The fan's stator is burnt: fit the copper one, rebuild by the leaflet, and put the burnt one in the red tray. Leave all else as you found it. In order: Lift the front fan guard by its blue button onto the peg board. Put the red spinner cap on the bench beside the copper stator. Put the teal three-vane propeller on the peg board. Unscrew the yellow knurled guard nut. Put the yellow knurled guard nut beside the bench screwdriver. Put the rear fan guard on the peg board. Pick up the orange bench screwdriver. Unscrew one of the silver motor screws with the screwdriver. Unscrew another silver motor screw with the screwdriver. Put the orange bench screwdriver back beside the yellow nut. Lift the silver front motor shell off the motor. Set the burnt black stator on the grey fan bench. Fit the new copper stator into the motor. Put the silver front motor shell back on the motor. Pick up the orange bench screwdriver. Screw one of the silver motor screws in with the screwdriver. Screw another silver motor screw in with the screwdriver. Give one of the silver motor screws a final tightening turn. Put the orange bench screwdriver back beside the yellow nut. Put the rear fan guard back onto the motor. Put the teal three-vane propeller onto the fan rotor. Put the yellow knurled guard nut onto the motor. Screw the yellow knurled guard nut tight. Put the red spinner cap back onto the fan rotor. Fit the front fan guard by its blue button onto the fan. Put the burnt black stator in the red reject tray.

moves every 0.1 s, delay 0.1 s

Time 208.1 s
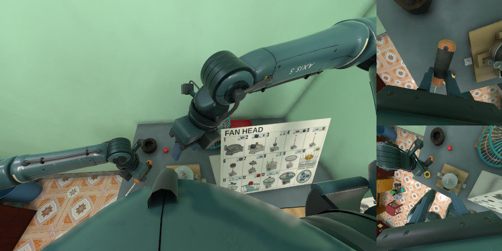C548 R498573291470595498574525563052e587512310 L450634296500600500589500454029e383563266 E492548

hold
R500487499502493504500 L509487497497509494500
R499474497505486507500 L518472495494518487500
R500465495507482510500 L523463494493523483500
R499461495507480511500 L526460493494525480500
R499463496507482510500 L527458493495525478500
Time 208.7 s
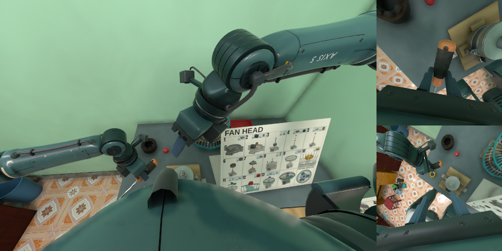C548 R498561290459591498555527579052e595512306 L458621294519598489570479432029e381558266 E492548

R499470497507486508500e513498492 L526458493497525477500
R500483498504492505500e508498494 L526457493499524476500
R500494499501497502500 L527456493500523475500
L526457493501522474500
L526457494503521473500e503502504
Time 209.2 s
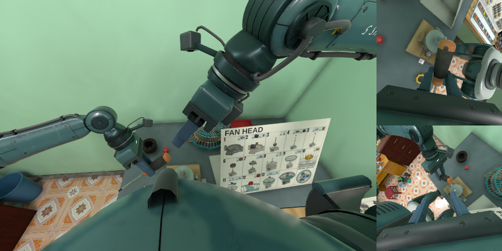C548 R497550289450587496537525590052e599512303 L472600291548583472524457413029e381556267 E492548

L526456494505519472500
L525456494506517472500
L522460494506514474500
L519465495506511478500
L511480497503506487500
